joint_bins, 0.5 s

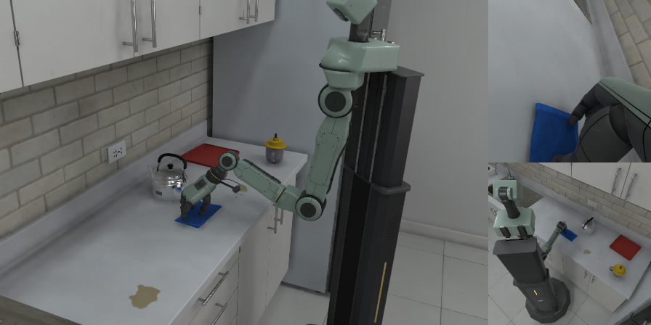R joints 41 2 114 19 -80 -58, 497 -276 925, 7 -33 -94, 97 23 -1, 33, tips 20 20 149, 20 92 150, 8 53 89, -13 48 80. Torso joints 721. Base. Camera 938 1305 1832, -35 -85 -39, -93 36 4

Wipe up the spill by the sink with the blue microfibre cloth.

128 128 126 128 130 127 57 128 133 128 128 124 128 128 128 128 128 128 128 128 128 128 128
